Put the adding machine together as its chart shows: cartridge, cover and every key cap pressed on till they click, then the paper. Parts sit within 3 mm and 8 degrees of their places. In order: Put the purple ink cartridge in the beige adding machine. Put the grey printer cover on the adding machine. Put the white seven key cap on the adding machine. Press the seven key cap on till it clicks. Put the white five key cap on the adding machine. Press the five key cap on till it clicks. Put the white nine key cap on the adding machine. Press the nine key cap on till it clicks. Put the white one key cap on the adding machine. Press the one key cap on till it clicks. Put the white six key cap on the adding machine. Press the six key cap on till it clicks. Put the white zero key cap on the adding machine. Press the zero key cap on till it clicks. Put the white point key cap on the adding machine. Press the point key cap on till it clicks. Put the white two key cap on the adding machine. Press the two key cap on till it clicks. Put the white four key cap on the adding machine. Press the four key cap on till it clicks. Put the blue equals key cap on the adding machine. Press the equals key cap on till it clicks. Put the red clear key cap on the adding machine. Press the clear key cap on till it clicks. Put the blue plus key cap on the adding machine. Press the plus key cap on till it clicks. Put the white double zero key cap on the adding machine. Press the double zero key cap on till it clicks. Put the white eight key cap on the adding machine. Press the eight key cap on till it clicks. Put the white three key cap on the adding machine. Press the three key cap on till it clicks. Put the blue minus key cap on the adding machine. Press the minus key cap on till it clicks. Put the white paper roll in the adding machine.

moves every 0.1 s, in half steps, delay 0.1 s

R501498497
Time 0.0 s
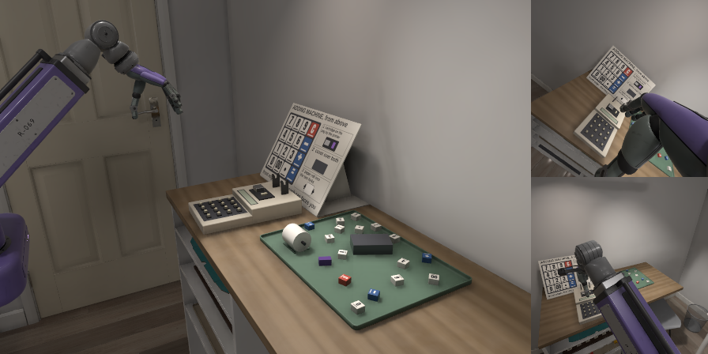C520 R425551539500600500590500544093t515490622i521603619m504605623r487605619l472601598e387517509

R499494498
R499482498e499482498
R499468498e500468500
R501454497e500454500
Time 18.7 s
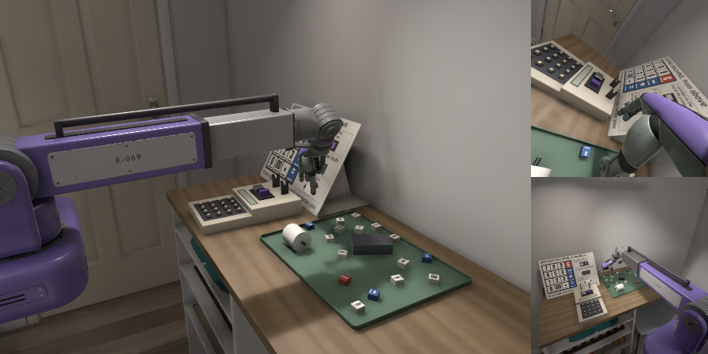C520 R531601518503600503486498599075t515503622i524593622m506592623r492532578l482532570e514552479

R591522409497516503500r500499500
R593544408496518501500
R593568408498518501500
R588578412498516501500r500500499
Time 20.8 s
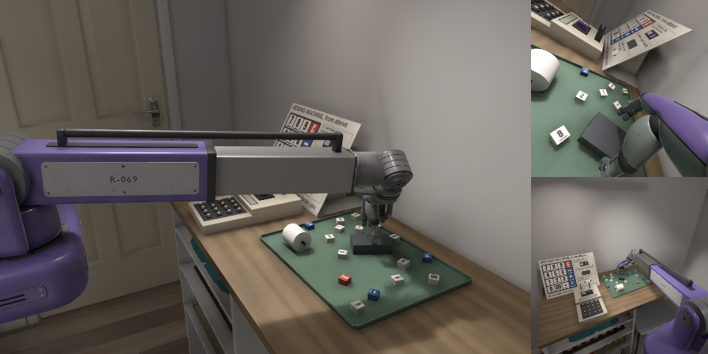C520 R562621489500600500504500600074t515503622i524592622m506592623r491531579l482532571e540569455

R502530499500502500500t500511500i499491501m500495500r500499496l501500498
R502528499t500501500i500499500m500498500r500500499l500501500
R500516500t500503500i500499500m500497500
Rt500496500i500504500m500501500r500500501
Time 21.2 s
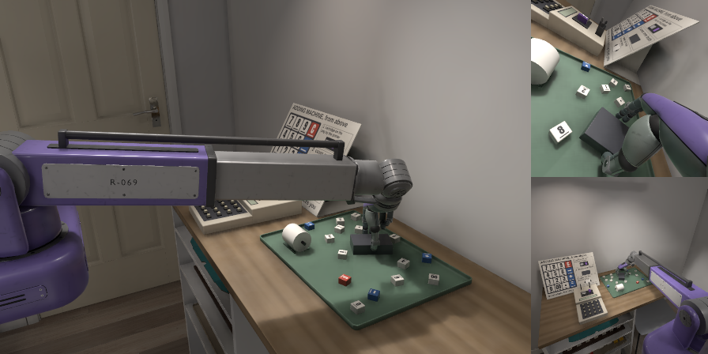C520 R562628489500600500505500600063t515509622i524586623m506588623r491531578l482532570e540574456

R497498499m500501500
Ri500502500
hold
Rt500504500i500497500m500496500
Rt500506500m500495500
Ri500496500m500495500
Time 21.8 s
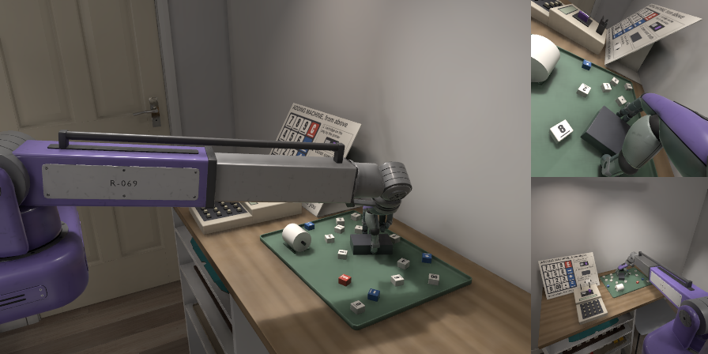C520 R562628489500600500505500600064t515508622i523587623m506587623r492531578l482533570e540574456

Ri500495500m500495500
Ri500495500m500495500
Rt500499500i500495500m501500500
Rt500497500i500495500m500501500
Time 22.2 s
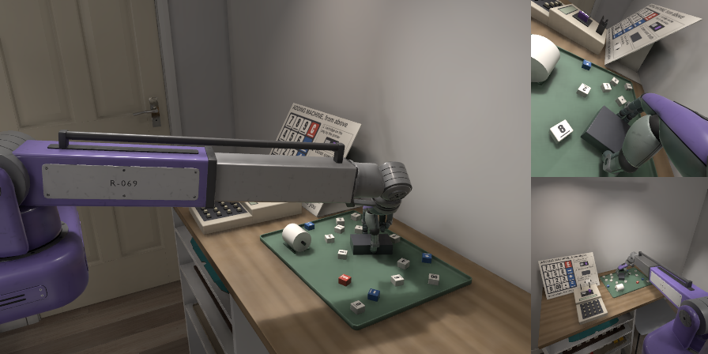C520 R562628489500600500505500600056t515511622i523582623m506582623r492531578l482533570e540574456

Rt500507499i500497500m500496499r500500499
Rt502526495i499490499m499487497r500499496l501499498
Rt503540488i499483498m499479495l501499496
R499494498t504542486i498479497m500479494r500499496l502499496
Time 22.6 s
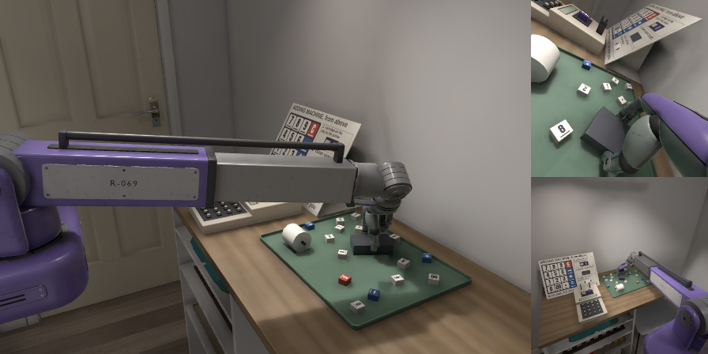C520 R562628489500600500505500600053t515513622i523580623m506581622r492531577l482532569e540574456

R499486498t504542486i498477497m500477494r500499496l502500496
R497476499r500499496l502500496
R497468499m499476493r500499496l501499496
R493452505500502500500i498477496r500499496l501499496
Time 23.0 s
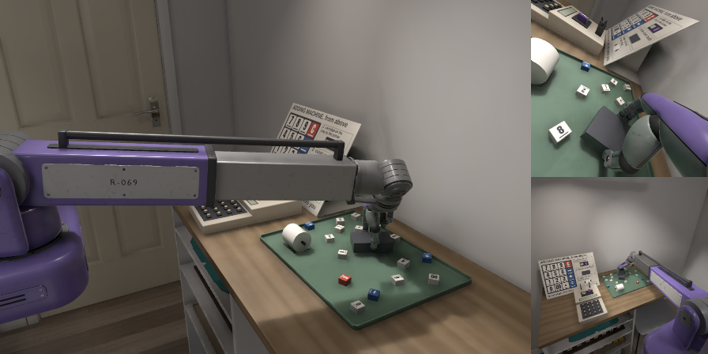C520 R562625489500600500505500600051t515514622i523580623m506580623r492530572l484531563e540571456

R484428514500508500500r500499496l500499496
R460410537500518500500r500499496
R433410564500530500500t504542484r500499496l500500498
R414424583500538500500
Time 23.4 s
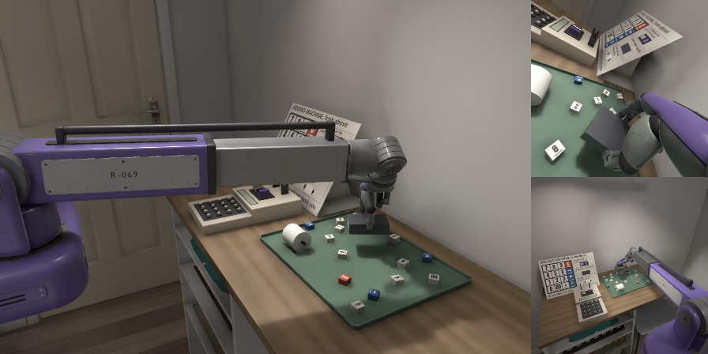C520 R555608497500600500518500598051t515513623i523580623m506580623r492528567l483530558e529556462

R408446589500542500500r500500497l500501499
R405470592502544499500
R405488592502544499500
R406496590500544500500r500501498
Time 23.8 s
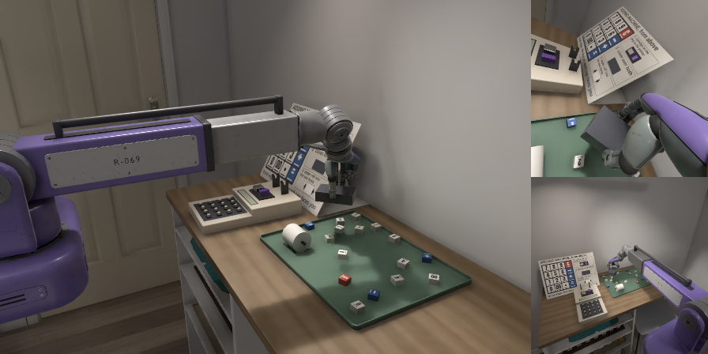C520 R538601513500600500544500590051t516514623i523580623m506580623r492528565l483531557e503550478

R405498592500544500500
R405498592502544499500
R407498592502544499500
R408498589500544500500
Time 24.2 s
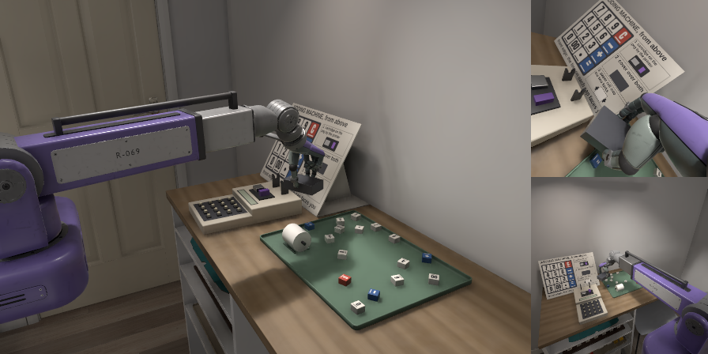C520 R518601533500600500570500572051t516514623i523580623m506580623r492529565l483531557e479550497

R408498589500544500500t502541484r500500498
R411504586501542502500
R419514579503538501500
R440526559502528499500
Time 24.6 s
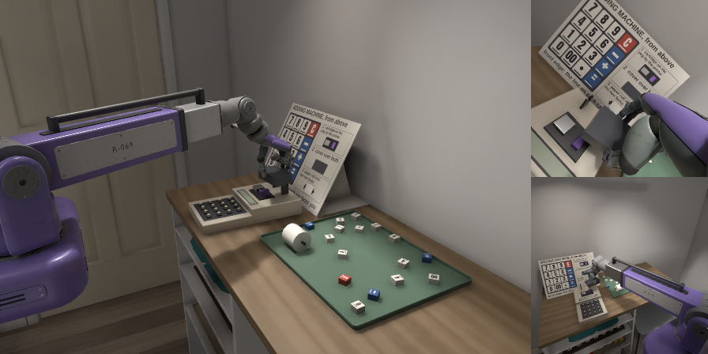C520 R500601551500600500588500547051t515514623i523580623m506580623r492529564l483531557e459552517

R464538531500516500500
R487534511
R498518501
hold
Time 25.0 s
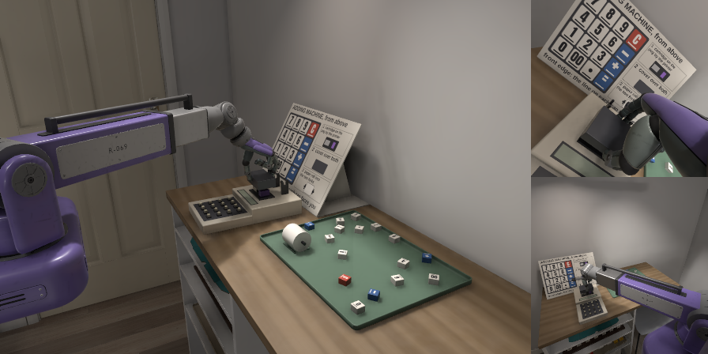C520 R493608558500600500593500538051t515514623i523580623m506580623r492529564l483531557e455557523

hold
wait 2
R499498498500502500500
R501498496
hold
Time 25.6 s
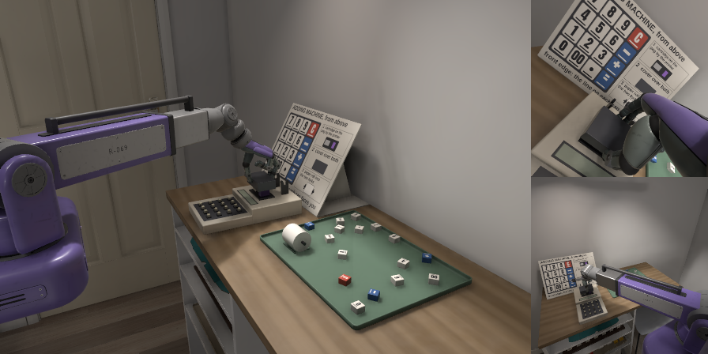C520 R493609558500600500593500537051t515514623i523580623m506580623r492529564l483531557e455557523

hold
hold
R499508498
R501518497501498502500
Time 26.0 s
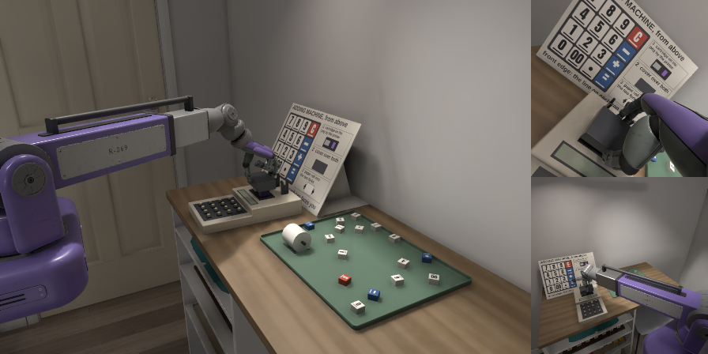C520 R493609558500600500593500537051t515514623i523580623m506580623r492529564l483531557e455558523

R501524497
R501522496
R499518496
R499514498
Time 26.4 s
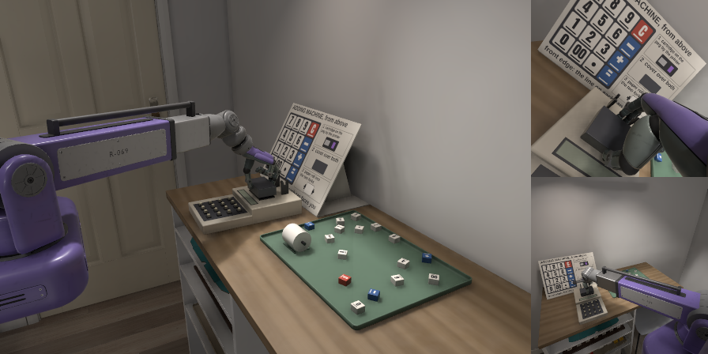C520 R493614558499600500593501538051t515514623i523580623m506580623r492529564l483531557e455562523

R499516498
R499522498
R499526498
R501532497t504541485
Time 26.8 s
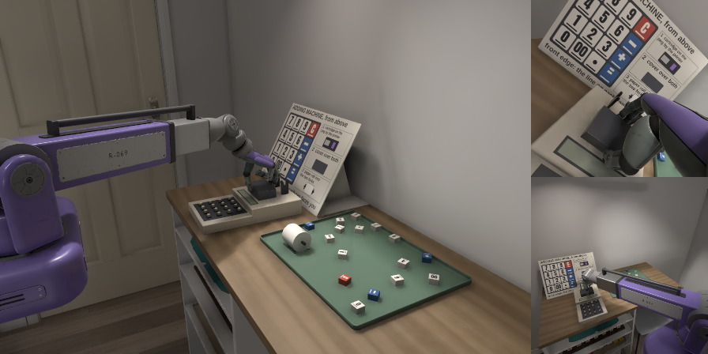C520 R493616558500600500593500538051t515514622i523581623m506581623r492529564l483531557e455564523

R501532497
R502528499
R502512499
R502498499
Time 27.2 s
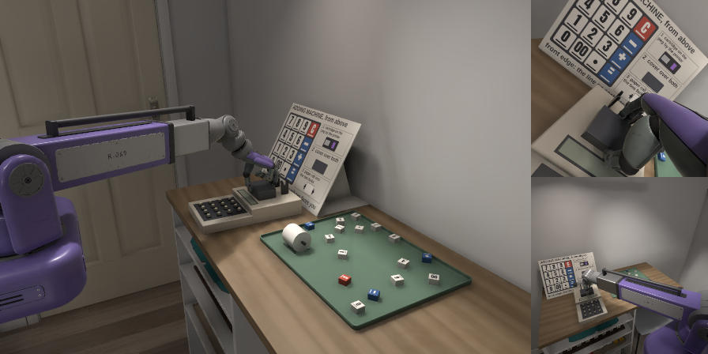C520 R493616558500600500593500538051t515514622i523581623m506581622r492529564l483531557e455564523

R501496497
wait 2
Rt501522495i499488499m500488498r500500499
R501500497t499500500i499500500m500500499r500500501
R499498498t500499500i500501500m500501500r499500500
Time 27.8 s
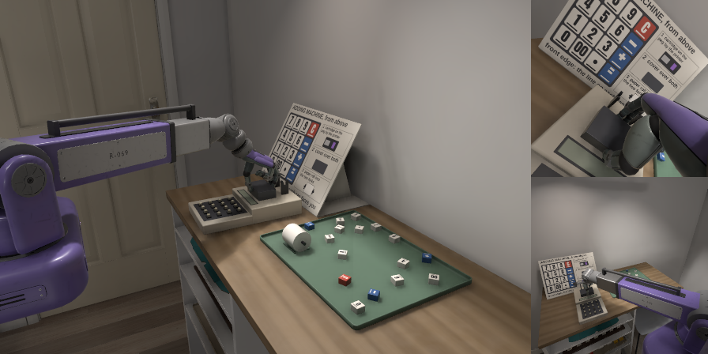C520 R493616558499600500593501538053t515513623i523581623m506581623r493529564l483531557e455563523

R499496498r500500499
R499488498t500500499i500501500m500501500r500500499
R499480498
R499470496t500496500i500505500m500504500r500500501
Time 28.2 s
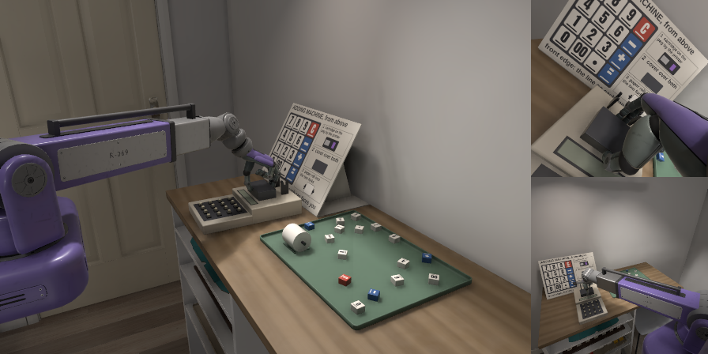C520 R493613558499600500593501538057t515511622i523583623m506583622r492529564l483531557e455561523

R499464498t500492500i500507500m500507500r500500503l499501504
R499474498t500491500i500509499m500510500r499501509l500500506
Rm500508500l500500510
Rt500498500r499502508l500501507
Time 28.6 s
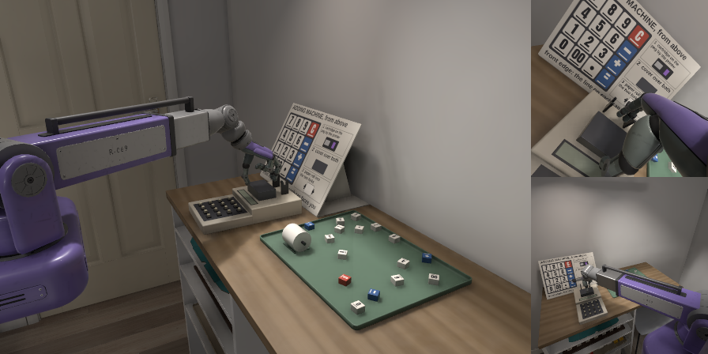C520 R493609558499600500593501538075t515502622i523592622m506593623r492529572l482531563e455558523

R501498497i501500500m500501500r500501503
Rm500499500r500501503l500501502
Ri500500501m500498500
Rt500498500i498504499m499488499l500500501
Rt500493500i495507498m498472494l500500501
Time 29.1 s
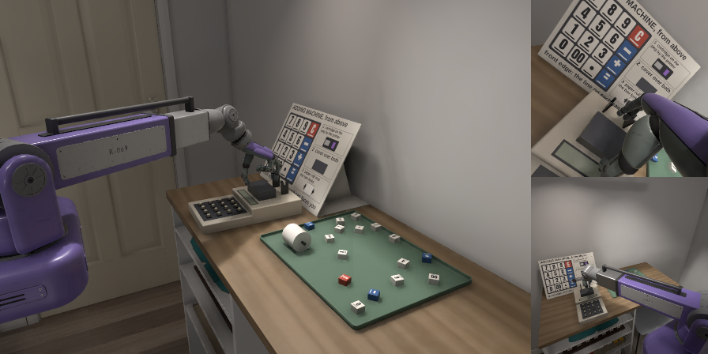C520 R493609558499600500593501538075t515502622i524593622m506592623r492531577l482532568e455558523

Rt500490500i494509497m499452475l500500502
Rt500490500i494507497m501457469l500500502
Rt500494500m501477478r500500501
Rm501493491l500500502
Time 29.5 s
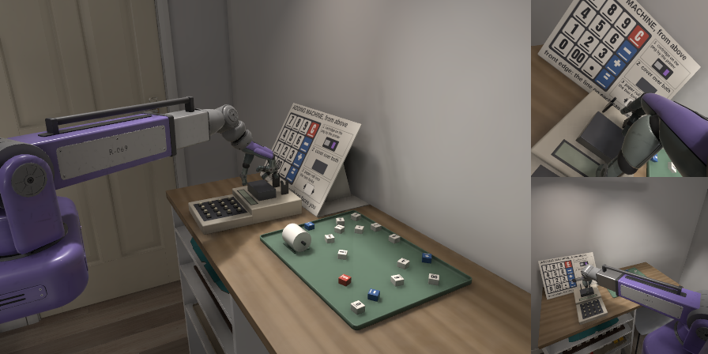C520 R493609558499600500593501538066t515491622i517602619m505542597r492531578l482532569e455558523

Rm501496493
hold
R510492492502506499500t500504500i500497501m500498495
R528480482502516499500t500507500i500494502
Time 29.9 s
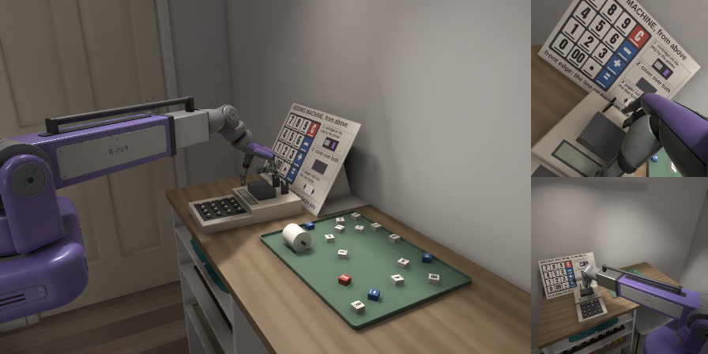C520 R493609558499600500593501538065t515490622i516603619m506536588r492531579l482532571e455557523

R556478466504532501500t500510500i500491503
R584488450505548502500t500510499i499490502
R605496438504558501500t500509497i499490497
R611498436506562500500t500511490i500490491
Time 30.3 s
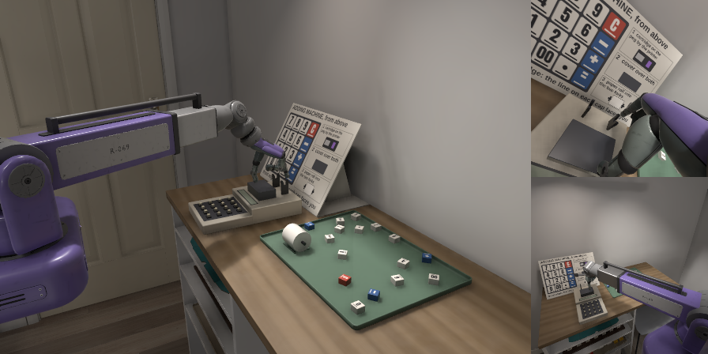C520 R507606550499600503599501512047t515502622i515592622m506536587r492531579l482532571e467555521

R614498433506564498500t500510487i501490486
R612498433506564498500t501509488i502490487
R612498433505564496500t501509492i501490492
R612498433504564494500t501509495i501491497
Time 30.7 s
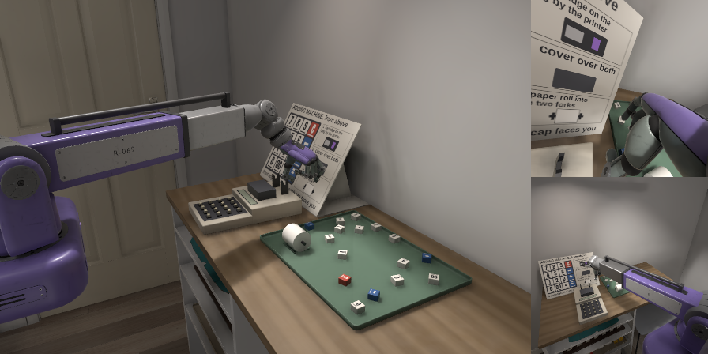C520 R531606537501600508595501468027t516515608i516578607m506536587r492531579l482532571e487555520

R612498433502564495500t500505498i500498499
R610498434503562497500t501504498i501497499
R611502436502562495500t500502500i500497499r500500499
R609508437502562493500t500506499i501492498m500499497r500499497l501500498
